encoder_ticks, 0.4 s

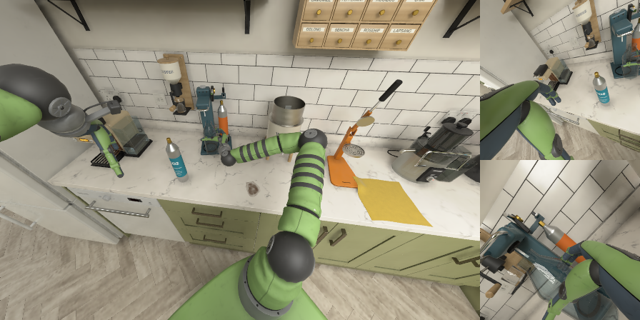R joints 60 55 59 117 2 -65 20, 767 -369 1087, 93 33 -14, 34 -94 0, 87, tips 15 -12 143, 23 89 144, 6 90 145. L joints -43 9 -2 100 -44 60 53, 520 37 1318, 0 0 -100, -100 0 0, 118, tips 15 27 141, 23 -110 144, 6 -110 144. Torso joints 523. Camera 39 -51 1640, 57 -43 -70, -60 -80 0
2727,2674,2723,3374,2075,1311,2275,87,15,-12,143,23,89,144,6,90,145,1556,2149,2021,3186,1550,2727,2654,118,15,27,141,23,-110,144,6,-110,144,523

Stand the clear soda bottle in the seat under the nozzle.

2637,2740,2699,3248,2121,1253,2238,71,16,6,148,22,74,142,6,79,142,1556,2149,2021,3186,1550,2727,2654,118,15,27,141,23,-110,144,6,-110,144,523
